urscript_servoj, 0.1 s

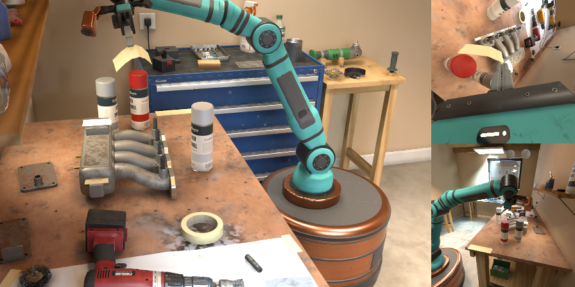R joints -1 22 54 49 104 17, 830 185 1194, -10 74 -67, 9 68 73, 0. Base. Camera 831 1807 1614, -16 -89 -44, -99 17 2
servoj([-0.0259, 0.3875, 0.9400, 0.8626, 1.8111, 0.2933])
rq_move(255)
set_base([0.000, 0.000, 0.0000])

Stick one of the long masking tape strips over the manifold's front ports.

servoj([-0.0818, 0.3505, 0.9870, 0.7996, 1.7379, 0.1566])
set_base([0.000, 0.000, 0.0005])
